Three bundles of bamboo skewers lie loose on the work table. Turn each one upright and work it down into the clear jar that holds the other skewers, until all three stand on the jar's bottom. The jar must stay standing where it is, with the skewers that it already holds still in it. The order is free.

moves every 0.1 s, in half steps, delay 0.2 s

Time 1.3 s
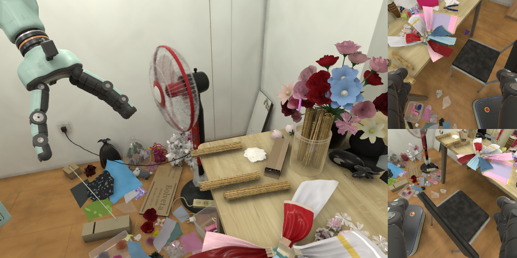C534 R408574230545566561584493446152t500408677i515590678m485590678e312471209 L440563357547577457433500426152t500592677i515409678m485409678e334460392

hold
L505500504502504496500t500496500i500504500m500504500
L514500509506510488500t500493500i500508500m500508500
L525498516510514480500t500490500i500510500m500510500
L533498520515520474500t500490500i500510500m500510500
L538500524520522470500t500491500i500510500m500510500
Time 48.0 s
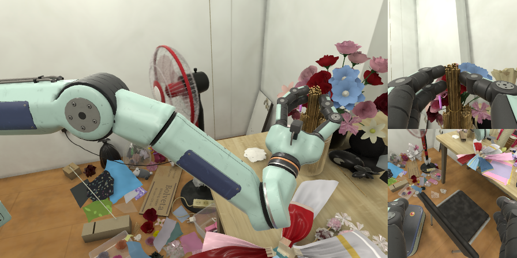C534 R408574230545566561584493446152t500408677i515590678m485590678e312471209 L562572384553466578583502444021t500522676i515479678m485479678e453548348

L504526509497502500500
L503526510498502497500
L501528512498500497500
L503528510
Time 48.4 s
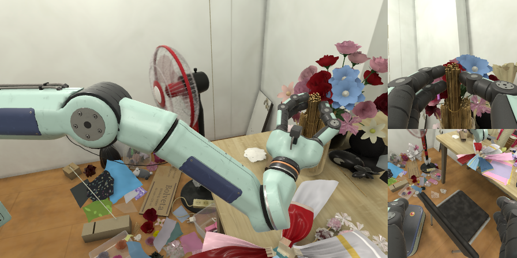C534 R408574230545566561584493446152t500408677i515590678m485590678e312471209 L564578386554467578582501443021t500522676i515479678m485479678e453553348

L509524508501500502500
L514520505502500506500
L515518504503502510500
L516518505501502512500
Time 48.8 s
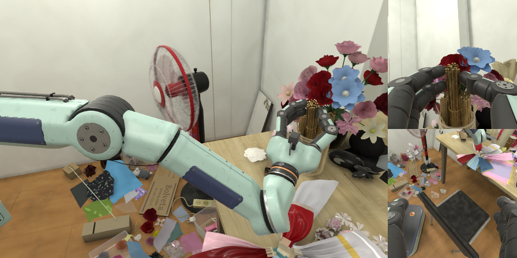C534 R408574230545566561584493446152t500408677i515590678m485590678e312471209 L565583388553468578583500444021t500522676i515479678m485479678e453561348

L514520509498504511500
L513524510498506511500
L511522512497506510500
L507528512496506508500
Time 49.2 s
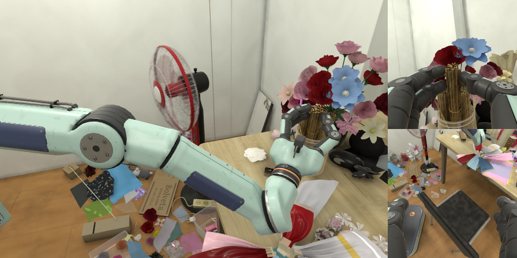C534 R408574230545566561584493446152t500408677i515590678m485590678e312471209 L568587389557472577581507442021t500522676i515479678m485479678e453562349

L506526511496508508500
L506526511493508508500
L505522514493508508500
L502522513493510508500
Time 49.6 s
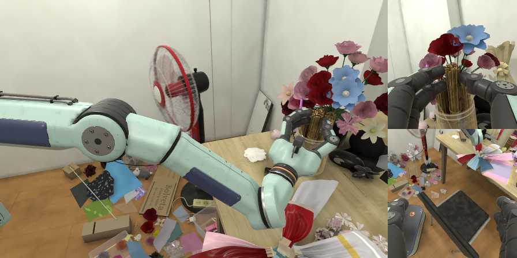C534 R408574230544566561584493446152t500408677i515590678m485590678e312471209 L570593392563477575578510438021t500522676i515479678m485480678e453559352

L501516514492512506500
L500516513490512507500
L500510513489514508500
L500504510489514508500
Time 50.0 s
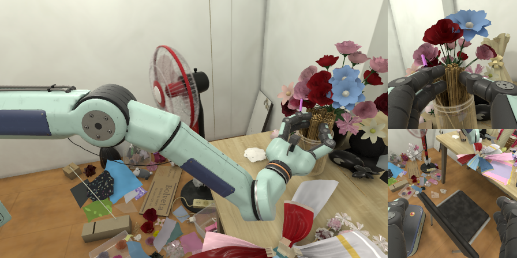C534 R408574230544566561584493446152t500408677i515590678m485590678e312471209 L571597395569485571572509432021t500522676i515479678m485480678e453552356

L498496507490512507500
L498496504492508506500
L500500503494500502500
L498506501494494499500
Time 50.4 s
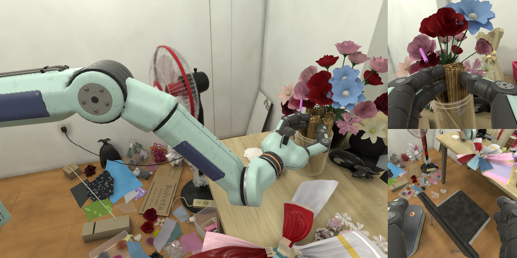C534 R408574230544566561584493446152t500408677i515590678m485590678e312471209 L571598396576494565565508425020t500522676i515479678m485480678e453542360

L498506501494494499500
L498502501494498499500
hold
hold
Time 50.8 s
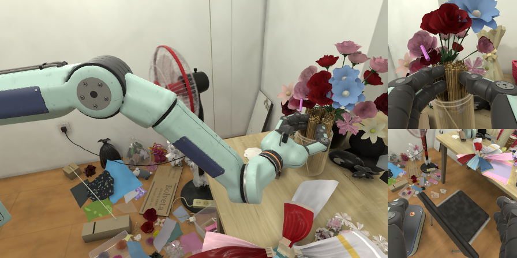C534 R408574230545566561584493446152t500408677i515590678m485590678e312471209 L570599397574497567567504426020t500522676i515479678m485479678e453543359

hold
L500500500t500482493m500517493
Lt500489496i500509497m500510496
Lt500498500i500502500m500502500
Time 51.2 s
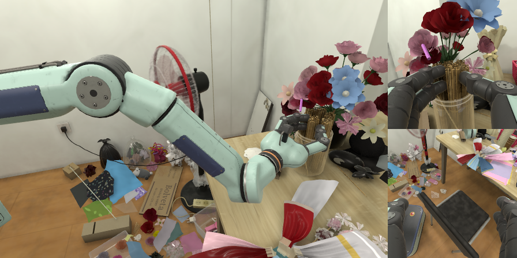C534 R408574230544566561584493446152t500408677i515590678m485590678e312471209 L570599397574497567567504426020t500522676i515479678m485479678e453542359

Lt500501500i500499500m500499500
hold
Lt500500499i500499499m500499499
Lt500500499i500499500m500499500
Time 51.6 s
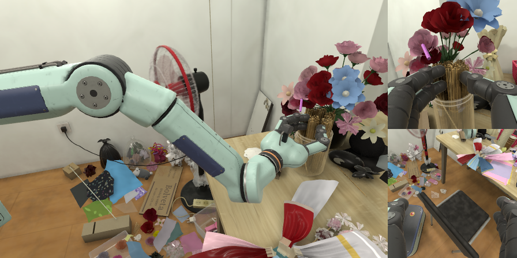C534 R408574230544566561584493446152t500408677i515590678m485590678e312471209 L570599397574497567567504426024t500525677i515478678m485478678e453542360

Lt500502500i500497500m500497500
hold
hold
Lt500500499
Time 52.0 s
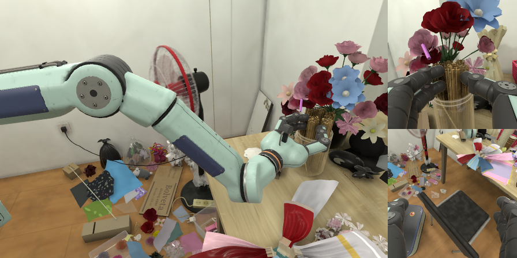C534 R408574230544566561584493446152t500408677i515590678m485590678e312471209 L570599397574497567567504426027t500526676i515476678m485476678e453542360

L495500496t500499500
L485500486
L475498477t500500501m500499500
L466496468t500501500
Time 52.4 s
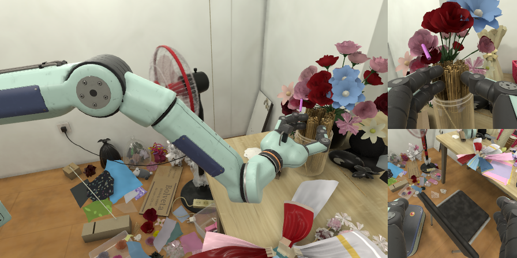C534 R408574230544566561584493446152t500408677i515590678m485590678e312471209 L570599396574497567567504426029t500526676i515475678m485475678e453541359

L457494463498498501500
L445490451496498501500t500501500
L442484446488498504500e487438492
L443478448477498510500i500499500
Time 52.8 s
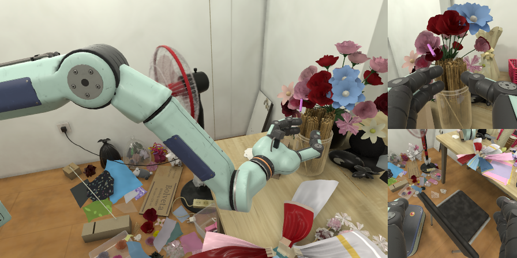C534 R408574230544566561584493446152t500408677i515590678m485590678e312471209 L562599389574498567567503426030t500526676i515475678m485474678e451532356

L449474456468498514500
L457476463465496517500t500501500
L465478467465494517500
L469478469465494517500
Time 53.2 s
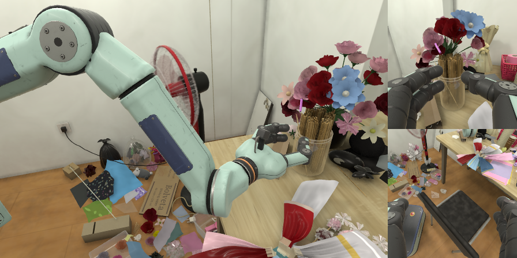C534 R408574230544566561584493446152t500408677i515590678m485590678e312471209 L550595379574515566567495426030t500527676i515474678m485474678e446514358

L468478471465494517500
L469480473466494515500
L475484477471494515500
L482488483478496511500
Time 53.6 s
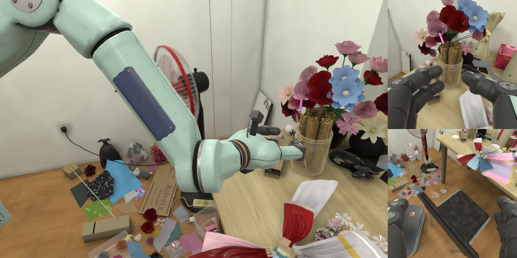C534 R408574230544566561584493446152t500408677i515590678m485590678e312471209 L542591372568540562571485431031t500528676i515474678m485474678e439501363

L490492490486498508500
L495496494
L499498498
hold
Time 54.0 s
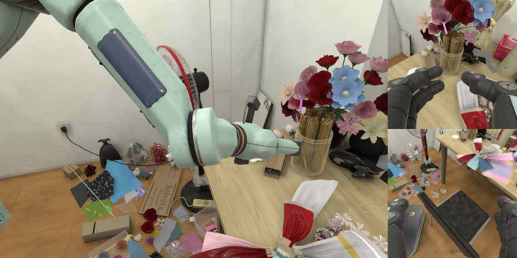C534 R408574230544566561584493446152t500408677i515590678m485590678e312471209 L539589368563553557574481435031t500528676i515474678m485474678e436497365

hold
hold
hold
hold
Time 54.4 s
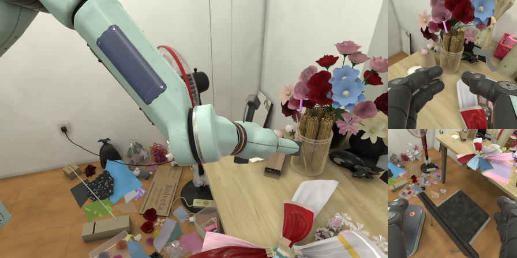C534 R408574230544566561584493446152t500408677i515590678m485590678e312471209 L539589368563553557574481435031t500528676i515474678m485474678e436497365

hold
hold
hold
hold
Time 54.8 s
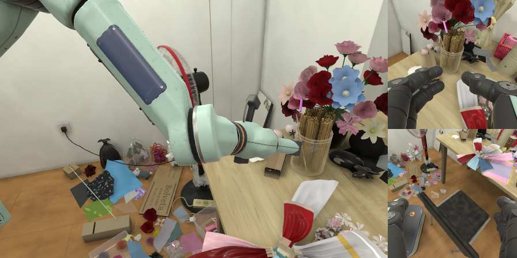C534 R408574230545566561584493446152t500408677i515590678m485590678e312471209 L539589368563553557574481435031t500528676i515474678m485474678e436497365

done
